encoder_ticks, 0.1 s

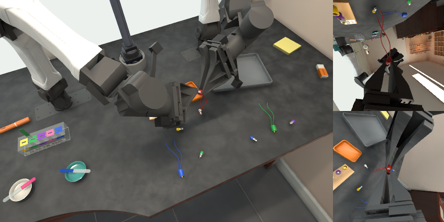R joints 33 12 109 11 49 87, 352 63 165, 11 85 -52, 52 39 76, 9. L joints 13 -15 141 -6 30 -50, 355 96 150, 23 -94 -24, 91 12 39, 13. Camera 646 -129 574, -54 21 -82, 44 90 -6
2425,2189,3291,2174,2611,3033,9,2199,1872,3651,1977,2389,1485,13

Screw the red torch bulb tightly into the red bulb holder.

2428,2170,3345,2137,2617,3273,28,2199,1872,3651,1977,2389,1485,9
